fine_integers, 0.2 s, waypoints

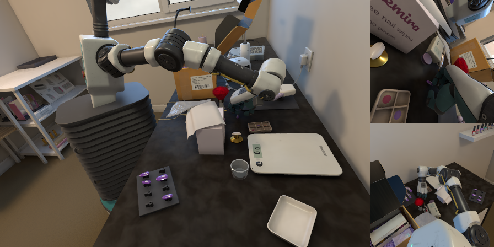R 449 -535 759, 23 15 -96, -54 84 0, 7, tips 18 31 107, 18 62 108, 7 44 74, -10 40 66, -21 39 60. Base. Camera -5 -1057 1195, 31 78 -55, 87 -46 -16
44919,-53481,75876,-8064,27548,1127,672,1755,3135,10656,1785,6214,10754,658,4400,7445,-963,4017,6570,-2129,3887,5951,0,0,0

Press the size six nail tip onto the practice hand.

44942,-53468,75757,-8084,27541,1137,654,1760,3114,10660,1762,6222,10748,656,4400,7454,-969,4029,6537,-2090,3902,5942,-7,-5,2
